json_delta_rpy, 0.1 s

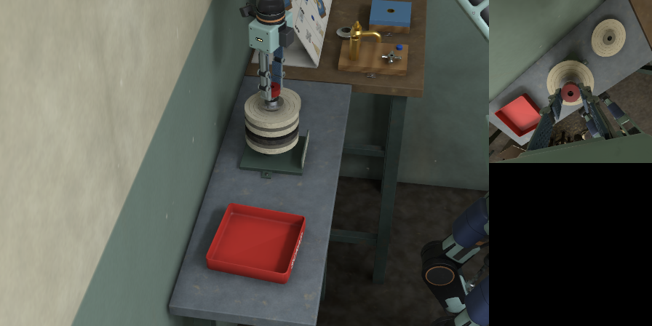R 599 -112 1059, 0 0 -100, -50 -87 0, 38. Base. Camera 530 1445 2164, 7 -76 -65, -100 -6 -3

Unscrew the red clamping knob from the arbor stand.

{"arm": {"position": {"x": -0.3, "y": -0.2, "z": 0.2}, "rotation": {"roll": 0.0, "pitch": 0.0, "yaw": -5.4}, "grip": 0.38}}
